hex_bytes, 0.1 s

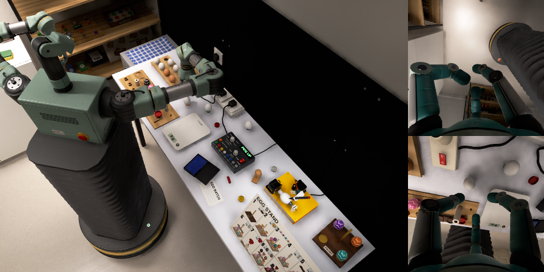R -89 1210 1185, 0 100 0, 29 -1 -96, 49, tips 0 -32 146, 29 16 147, -28 16 147. L -738 1094 1262, 0 100 0, 98 0 -20, 10, tips 0 0 147, 16 -10 109, -16 -10 108. Base. Camera 1362, 0 81 58, 100 0 0

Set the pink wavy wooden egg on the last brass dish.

6EF7118587FC7FE84EA728008008008008008008008008008047FE802800800800EE4800800800800800800800800800800800800
